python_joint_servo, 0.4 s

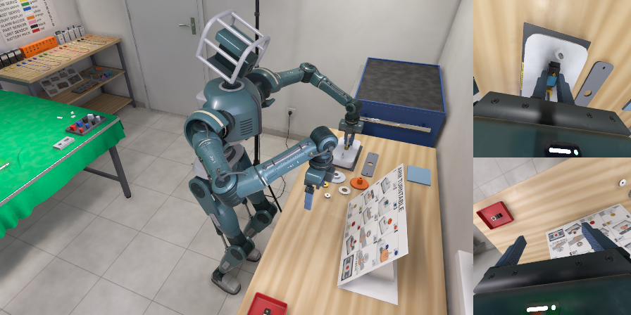R joints 90 44 -64 90 90 -116 46, 487 -252 316, 0 0 -100, 0 100 0, 110. L joints 76 74 -95 90 84 -69 -69, 442 458 62, 6 1 -100, 100 6 6, 19. Torso joints 413. Base. Camera 669 -992 1037, -42 67 -61, 86 51 -3
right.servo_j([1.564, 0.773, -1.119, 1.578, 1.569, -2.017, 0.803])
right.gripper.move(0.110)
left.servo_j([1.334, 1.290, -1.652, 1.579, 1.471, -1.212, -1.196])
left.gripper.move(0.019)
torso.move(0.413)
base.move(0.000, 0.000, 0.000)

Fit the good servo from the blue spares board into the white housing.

right.servo_j([1.563, 0.773, -1.119, 1.579, 1.568, -2.016, 0.804])
left.servo_j([1.362, 1.287, -1.702, 1.575, 1.478, -1.189, -1.195])
left.gripper.move(0.000)
